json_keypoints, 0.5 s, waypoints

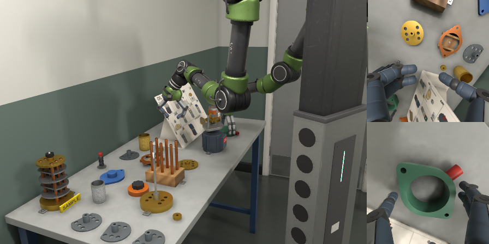R 621 -199 31, 0 -1 -100, -94 33 0, 123, tips 0 -71 146, 12 70 147, -12 70 147. L 522 222 201, 0 0 -100, 72 69 0, 38, tips 0 28 130, 12 -27 130, -12 -27 131. Base. Camera -717 1000 646, 79 -53 -30, -57 -82 -3
{"right": {"points": [621.1, -198.5, 151.2, 688.9, -223.1, 31.5, 553.6, -175.7, 31.0], "thumb": [0.0, -70.9, 145.5], "index": [11.5, 69.5, 146.7], "middle": [-11.5, 69.6, 146.7]}, "left": {"points": [521.6, 222.1, 321.4, 542.5, 242.5, 201.5, 500.7, 202.2, 201.4], "thumb": [0.0, 28.0, 129.8], "index": [11.5, -27.0, 130.3], "middle": [-11.5, -27.3, 130.7]}, "base": [0.0, 0.0, 0.000]}

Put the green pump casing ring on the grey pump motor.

{"right": {"points": [620.6, -199.7, 147.3, 683.7, -223.2, 27.5, 557.8, -176.8, 27.2], "thumb": [0.0, -65.9, 145.5], "index": [11.5, 64.5, 146.7], "middle": [-11.5, 64.5, 146.7]}, "left": {"points": [522.4, 221.8, 321.2, 543.3, 242.2, 201.2, 501.5, 201.9, 201.1], "index": [11.5, -27.6, 130.1], "middle": [-11.5, -27.1, 130.0]}, "base": [-0.1, 0.0, 0.000]}
